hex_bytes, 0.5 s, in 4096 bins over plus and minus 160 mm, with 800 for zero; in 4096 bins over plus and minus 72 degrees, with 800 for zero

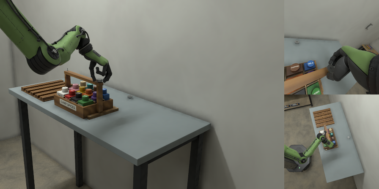R -181 377 1339, -3 100 5, 100 3 -1, 30, tips 13 23 124, 23 68 125, 7 69 125, -10 40 62. Base. Camera 557, 1 32 95, 100 -4 0

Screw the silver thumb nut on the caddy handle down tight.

8157EC7FD7686D94F0AB180F8067FF8008008008008008008007FF81C800800800
